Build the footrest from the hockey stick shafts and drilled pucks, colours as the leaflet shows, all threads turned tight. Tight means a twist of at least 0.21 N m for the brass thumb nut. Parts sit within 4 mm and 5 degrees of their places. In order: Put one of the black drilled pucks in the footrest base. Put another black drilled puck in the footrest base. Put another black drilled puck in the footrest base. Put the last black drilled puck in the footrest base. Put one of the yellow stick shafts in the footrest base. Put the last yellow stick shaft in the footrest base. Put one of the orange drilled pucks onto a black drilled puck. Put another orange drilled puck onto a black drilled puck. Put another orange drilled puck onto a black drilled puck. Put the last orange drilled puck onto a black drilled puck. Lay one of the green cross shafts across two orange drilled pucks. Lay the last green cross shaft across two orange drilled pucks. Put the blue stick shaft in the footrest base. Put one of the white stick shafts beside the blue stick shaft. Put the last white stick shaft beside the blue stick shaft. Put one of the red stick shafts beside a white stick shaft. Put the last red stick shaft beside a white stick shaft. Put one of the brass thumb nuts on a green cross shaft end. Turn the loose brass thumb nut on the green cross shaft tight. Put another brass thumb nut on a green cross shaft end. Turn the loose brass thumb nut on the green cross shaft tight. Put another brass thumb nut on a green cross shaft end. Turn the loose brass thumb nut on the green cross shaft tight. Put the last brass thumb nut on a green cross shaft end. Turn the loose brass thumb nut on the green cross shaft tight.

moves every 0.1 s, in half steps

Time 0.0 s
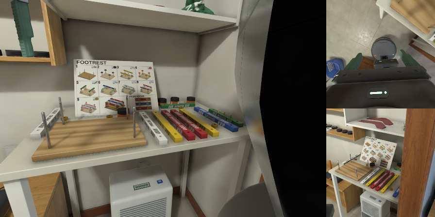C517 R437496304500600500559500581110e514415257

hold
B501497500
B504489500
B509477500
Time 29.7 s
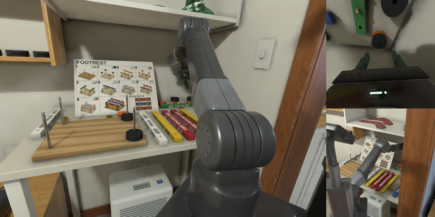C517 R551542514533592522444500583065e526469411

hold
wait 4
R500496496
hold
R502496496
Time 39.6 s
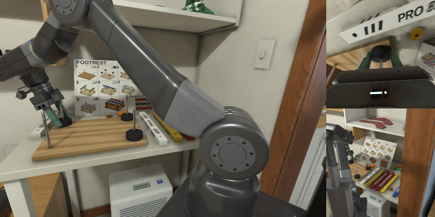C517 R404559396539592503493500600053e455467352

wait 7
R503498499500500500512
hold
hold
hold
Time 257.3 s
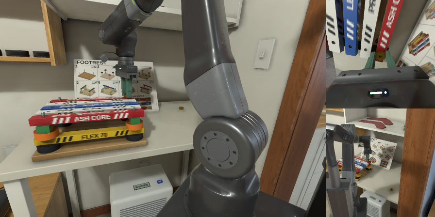C517 R463535417500600500446500584029e509431350

R503500499500612500500
R503500499500610500500
R503500497500610500500
R503500497500610500500
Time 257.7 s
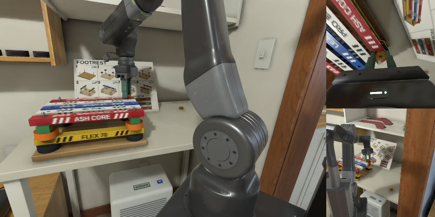C517 R463535417500600500527500596029e509431350

R503500497500612500500
R502500496500612500500
R502500496500610500500
R502500496500610500500
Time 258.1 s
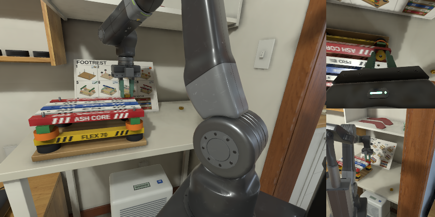C517 R463535417500600500590500544029e509431350

R502500496500610500500
R502500496500610500500
R502500496500612500500
R502500496500612500500
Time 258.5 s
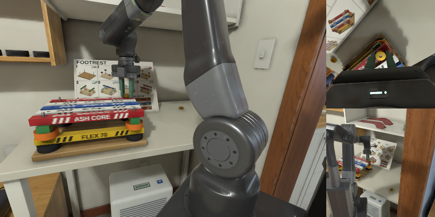C517 R463535417500600500592500461029e509431350

R502500496500610500500
R502500496500610500500
R502500496500612500500
R502500496500612500500
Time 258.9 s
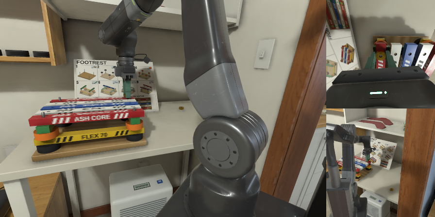C517 R463535417500600500532500405029e509431350

R501500498500610500500
R501500498500610500500
R501500498500602500500
R501500498500564500500
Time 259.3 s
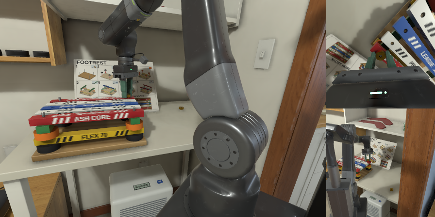C517 R463535417500600500457500410029e509431350

hold
R501500498500504500500
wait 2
R501500498500500500510
R501500498500500500509
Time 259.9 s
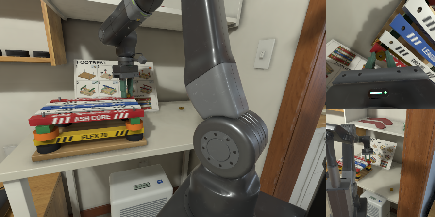C517 R463535417500600500453500412029e509431350

hold
hold
R501498498500492500500
R501498498500452500500
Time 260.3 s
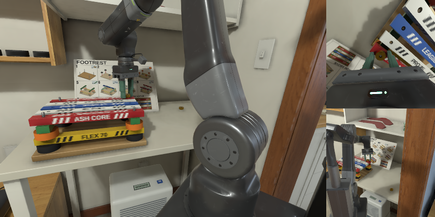C517 R463535417500600500455500411038e509431350

R501498498500410500500
R501498498500392500500
R501498498500388500500
R501500498500388500500
